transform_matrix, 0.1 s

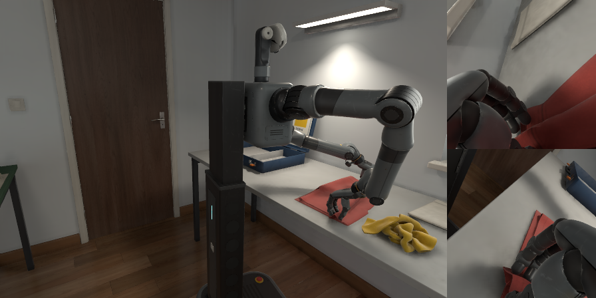R 296 -235 26, -2 7 -100, -21 97 7, 22, tips 17 28 124, 25 66 125, 6 67 125, -14 66 121. L 707 -41 26, 24 4 -97, -64 75 -13, 26, tips 17 -23 123, 25 -66 124, 6 -66 124, -14 -66 121. Base. Camera -474 -986 561, 33 91 -26, 94 -34 0
right matrix: -0.977 -0.214 -0.024 0.296 -0.215 0.974 0.070 -0.235 0.008 0.074 -0.997 0.026; gripper: 0.022; thumb: 0.017 0.028 0.124; index: 0.025 0.066 0.125; middle: 0.006 0.067 0.125; ring: -0.014 0.066 0.121
left matrix: -0.728 -0.643 0.238 0.707 -0.655 0.755 0.035 -0.041 -0.202 -0.130 -0.971 0.026; gripper: 0.026; thumb: 0.017 -0.023 0.123; index: 0.025 -0.066 0.124; middle: 0.006 -0.066 0.124; ring: -0.014 -0.066 0.121
base: 0.000 0.000 0.000

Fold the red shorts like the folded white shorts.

right matrix: -0.976 -0.216 -0.019 0.297 -0.216 0.975 0.050 -0.238 0.008 0.053 -0.999 0.026; gripper: 0.030; thumb: 0.017 0.025 0.124; index: 0.026 0.068 0.125; middle: 0.006 0.069 0.125; ring: -0.015 0.069 0.121
left matrix: -0.727 -0.643 0.240 0.708 -0.656 0.754 0.034 -0.044 -0.203 -0.133 -0.970 0.026; gripper: 0.038; thumb: 0.018 -0.016 0.123; index: 0.026 -0.071 0.124; middle: 0.006 -0.071 0.124; ring: -0.015 -0.071 0.121
